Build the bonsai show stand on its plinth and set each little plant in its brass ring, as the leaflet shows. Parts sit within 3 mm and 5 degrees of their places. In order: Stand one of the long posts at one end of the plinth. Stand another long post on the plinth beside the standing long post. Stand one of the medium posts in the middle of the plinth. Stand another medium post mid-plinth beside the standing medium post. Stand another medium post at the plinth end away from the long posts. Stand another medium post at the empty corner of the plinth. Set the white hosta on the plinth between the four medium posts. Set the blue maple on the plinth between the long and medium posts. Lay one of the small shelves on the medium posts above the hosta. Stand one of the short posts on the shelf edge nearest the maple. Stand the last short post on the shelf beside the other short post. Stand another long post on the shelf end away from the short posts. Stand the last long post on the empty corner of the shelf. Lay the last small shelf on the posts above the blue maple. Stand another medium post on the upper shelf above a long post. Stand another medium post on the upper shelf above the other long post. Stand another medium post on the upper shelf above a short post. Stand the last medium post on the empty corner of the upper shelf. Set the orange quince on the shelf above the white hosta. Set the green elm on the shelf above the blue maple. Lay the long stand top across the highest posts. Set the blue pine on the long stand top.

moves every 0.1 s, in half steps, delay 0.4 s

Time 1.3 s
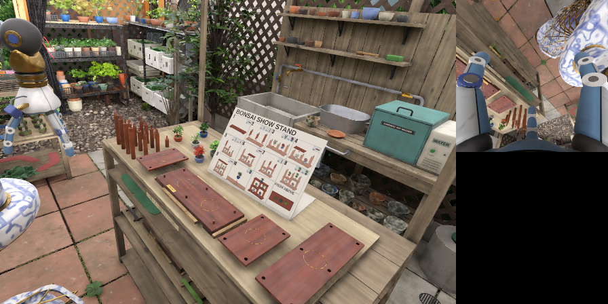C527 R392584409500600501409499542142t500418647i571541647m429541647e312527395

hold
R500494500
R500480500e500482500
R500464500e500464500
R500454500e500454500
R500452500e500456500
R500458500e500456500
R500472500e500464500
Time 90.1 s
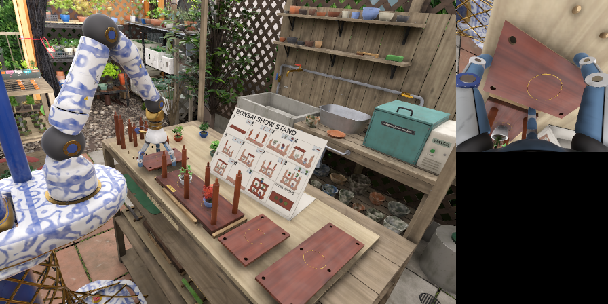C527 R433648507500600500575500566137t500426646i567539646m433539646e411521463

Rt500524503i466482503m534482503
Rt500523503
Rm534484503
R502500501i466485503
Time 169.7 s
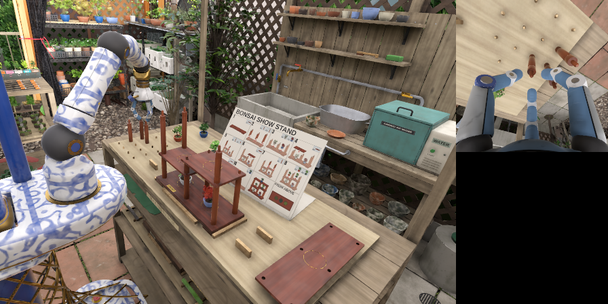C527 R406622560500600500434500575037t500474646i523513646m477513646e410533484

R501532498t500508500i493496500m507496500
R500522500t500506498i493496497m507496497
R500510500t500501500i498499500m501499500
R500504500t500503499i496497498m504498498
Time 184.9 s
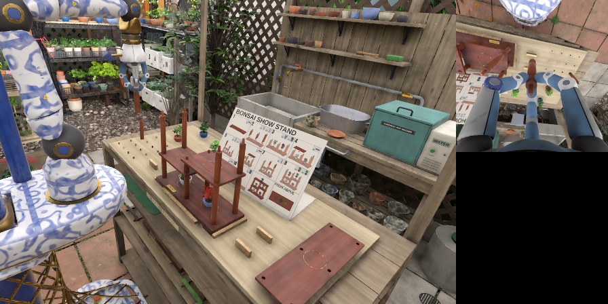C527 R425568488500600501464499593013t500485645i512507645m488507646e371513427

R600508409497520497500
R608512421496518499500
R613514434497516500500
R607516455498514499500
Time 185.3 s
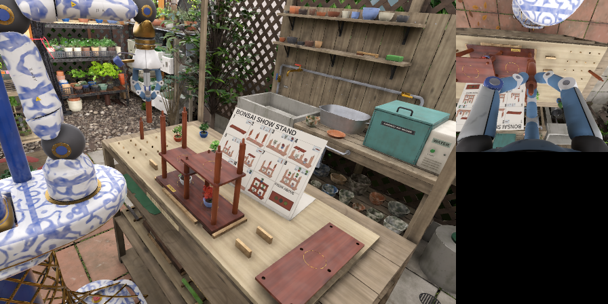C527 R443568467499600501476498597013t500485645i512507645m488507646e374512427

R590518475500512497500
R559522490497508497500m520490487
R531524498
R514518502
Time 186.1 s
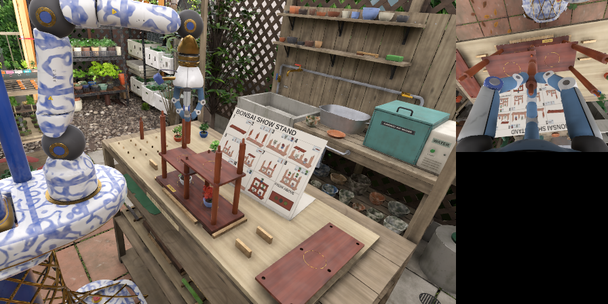C527 R476574450499600500493500600013t500485645i512507645m488507645e397512433

hold
R497508497498500499500
R491518495497500500500
R490532494497500500500
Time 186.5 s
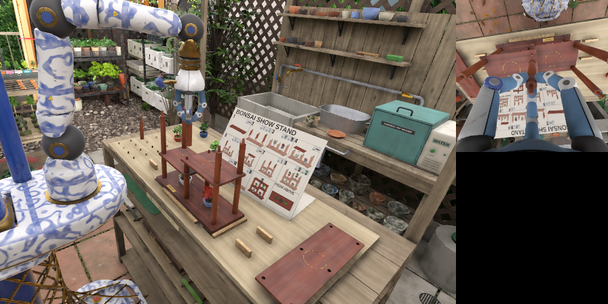C527 R476575451500600500493500600013t500485645i512507645m488507645e397511433

R493540496497500500500
R500538500497500500500
R505530504
R505524504
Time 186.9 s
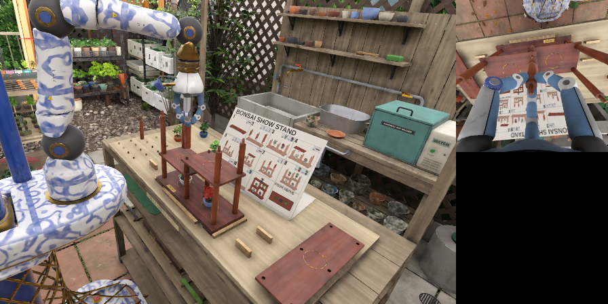C527 R475579450500600499493501600013t500485645i512507645m488507645e396511433

R503518503
R502514501
R500510500
hold
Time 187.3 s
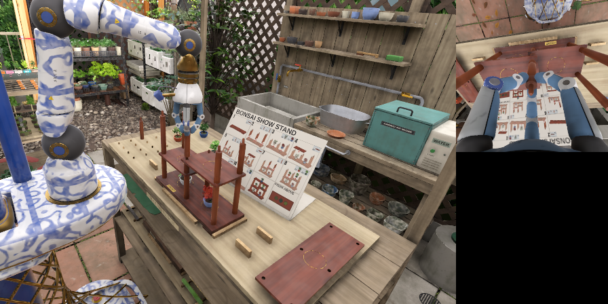C527 R475586450500600498493502600013t500485645i512507645m488507645e397512433

hold
hold
R500500500t500511495i486491492m515492492
R500498500t500504499i495497498m505497498
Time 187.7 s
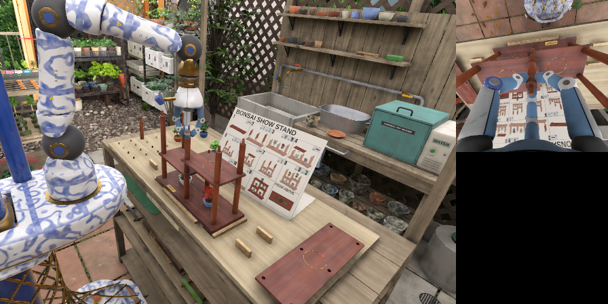C527 R475588450500600498493502600013t500485645i512507645m488507645e397512433

Rt500499500i501500500m499500500
Rt500499500i501501500m499501500
Rt500498499i501501499m499501499
Rt500498499i502501499m499501499
Rt500494500i506503500m494503500
Rt500492501i508505501m492505501
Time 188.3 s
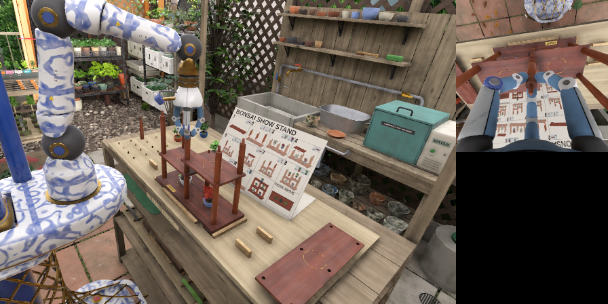C527 R475588450500600498493502600017t500483646i514508646m486508646e397512433

hold
hold
hold
Ri501501500m499501500
hold
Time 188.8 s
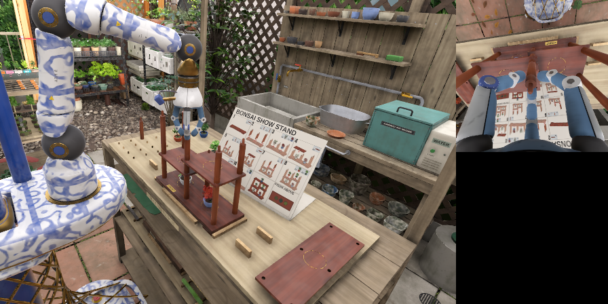C527 R475588450500600498493502600030t500476646i520511646m480511646e397512433

R500496500
R500486500
R499472502
R495446509
R486426522500502500500
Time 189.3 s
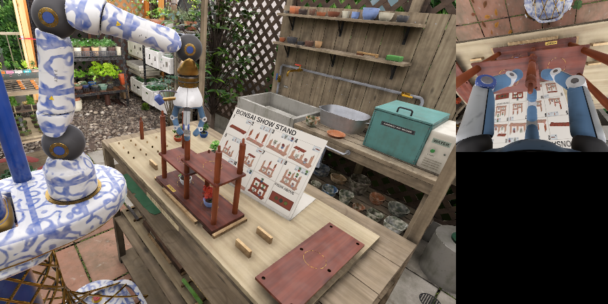C527 R475588450500600498493502600036t500474646i523513646m477513647e397512433

R467426553
R448438582500502500500
R435460603502502501500
R430478611502504501500
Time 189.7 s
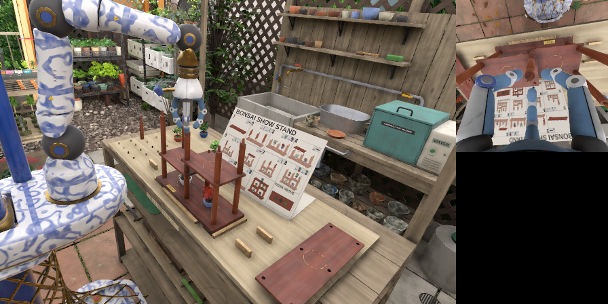C527 R474577452500600498493502600036t500474646i523513646m477513647e395511433

R427492614502504501500
R426498616
R426502616503502500500
R426502616503504500500
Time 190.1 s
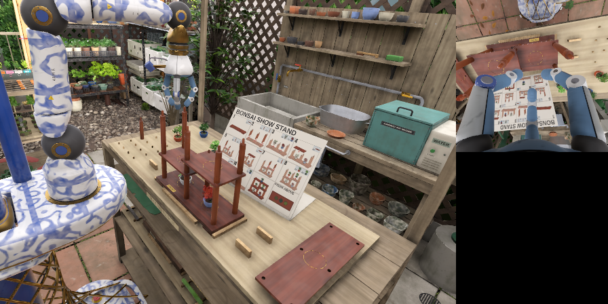C527 R461568472500600498495502600036t500474646i523513646m477513647e391511433

R426502616
R426502616503504503500
R426502616
R426504616504504501500
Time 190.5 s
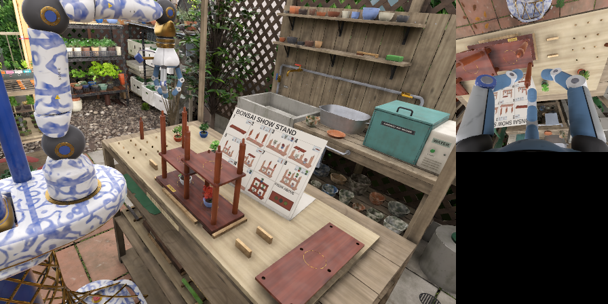C527 R446568495501600498498502600036t500474646i523513646m477513647e392511436

R427510614
R427518614503502500500e542524574
R429532613502504501500
R433548608
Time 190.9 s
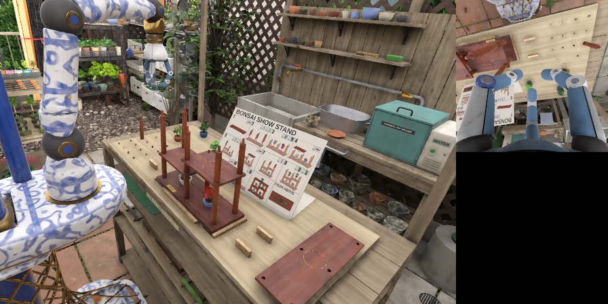C527 R431568519500600498500502600036t500474646i523513646m477513647e398513446

R436568601504502501500
R441584592503502500500
R449598580503504500500
R454608571
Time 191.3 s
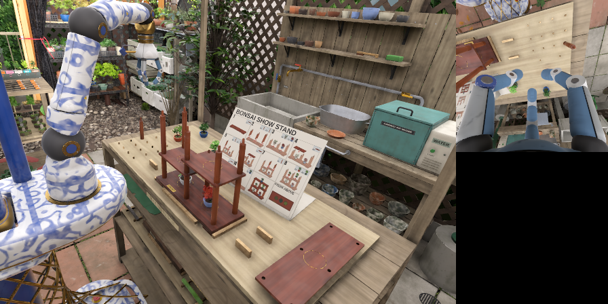C527 R416574541500600498502502600036t500474646i523513646m477513647e406519462

R458616564503502500500
R462614559503502500500
R467606553503502500500
R473592543
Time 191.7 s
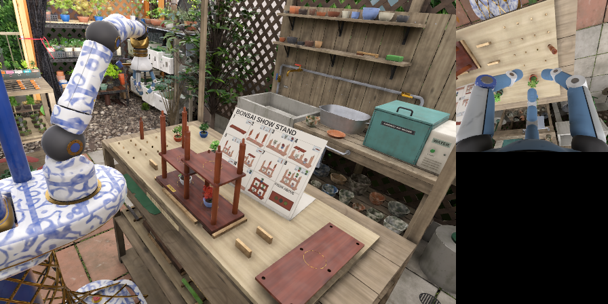C527 R405593558500600498505502600036t500474646i523513646m477513647e406528478

R482568527
R491544513
R498526506
R500514503
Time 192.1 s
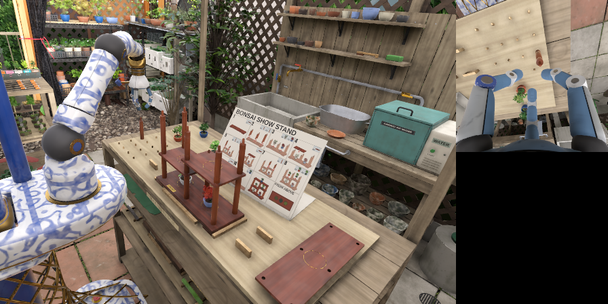C527 R398614569500600499506501600036t500474646i523513646m477513647e405538490

hold
R501502498
hold
hold
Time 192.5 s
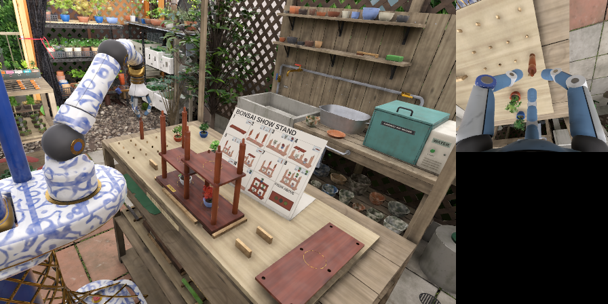C527 R396621571500600500506500600036t500474646i523513646m477513647e405540493

R500510500
R498522499t500504499i495497498m505497498
R498532499t500502500i499499500m502499500
R500536497i498499500m502499500
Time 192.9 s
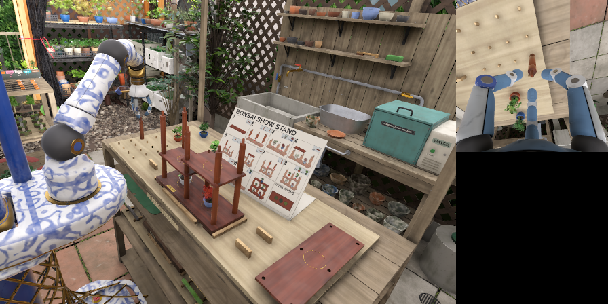C527 R397621571500600500506500600036t500474646i523513646m477513647e405540493

R501536498t500506498i492496497m508495497
R500532500t500504501i497498501m503498501
R500522500t500508501i494496501m506496501
R500512500t500502501i500499502m501499502
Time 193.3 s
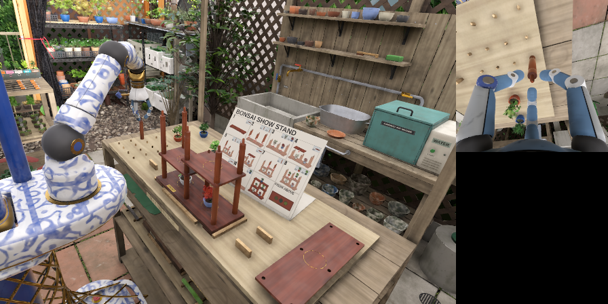C527 R396627571500600500506500600032t500476646i521512646m480512646e406542494

Rt500505500i497498500m504498500
Rt500505498i495497498m505497498
Rt500511495i487493493m513493493
Rt500515492i481489488m519489488
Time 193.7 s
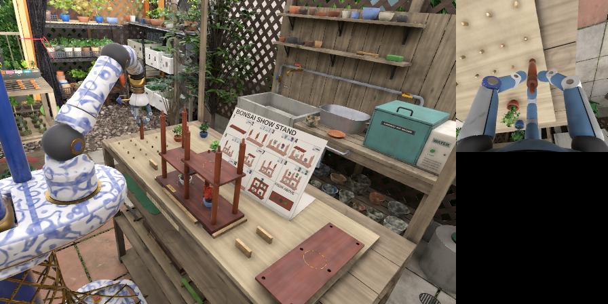C527 R396632571500600500506500600020t500482647i516509647m484509647e406543495

R500498500i482490489m518490489
R500488500
R501478498
R508466497
R518454492500502500500
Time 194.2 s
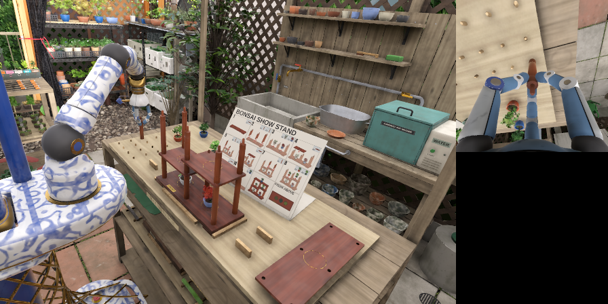C527 R397632571500600500506500600013t500486646i513507645m488507646e406543495

R534432485
R550414479500502500500
R561402476
R565398474499502502500
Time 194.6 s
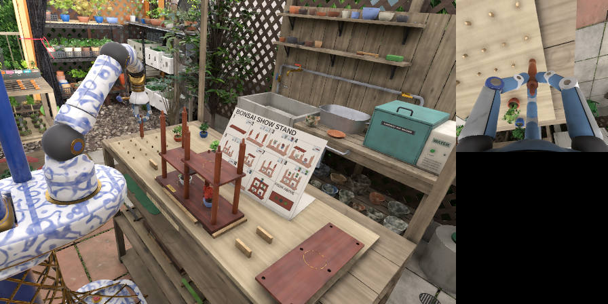C527 R398627571500600500506500600013t500486646i513507645m488507646e406541493

R569396469499504502500
R573398465
R578408456498504499500
R580418447
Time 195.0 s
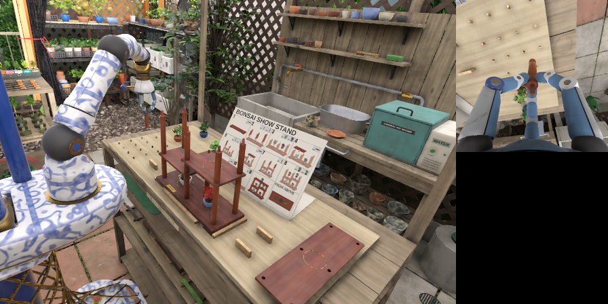C527 R406612567500600501507499600013t500486646i513507645m488507646e408535487

R585432436498504499500
R588446426e524474444
R589462416498504499500
R588476410
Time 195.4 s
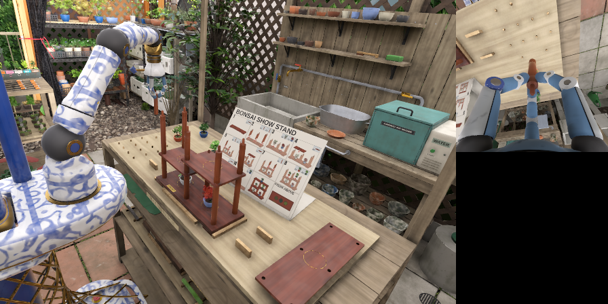C527 R424589559500600500510500600013t500486646i513507645m488507646e412529477

R585488407
R585496404499504502500
R587500403
R587500403497504500500
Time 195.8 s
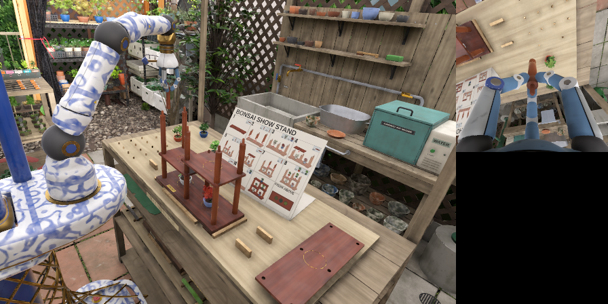C527 R442578543500600501512499599013t500486646i513507645m488507646e416523464

R582498402
R579496399498504499500
R573494397
R569492393
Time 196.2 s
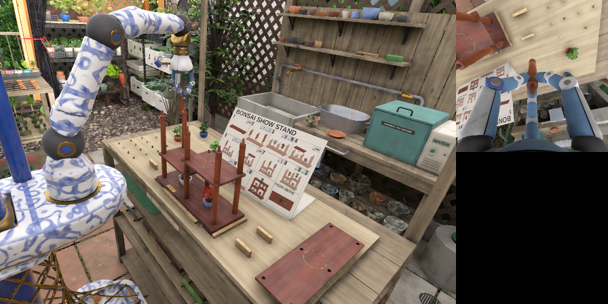C527 R460578523500600501514499599013t500486646i513507645m488507646e417519453

R561490389498502499500
R557488385497504500500
R550484384
R543484386500504500500
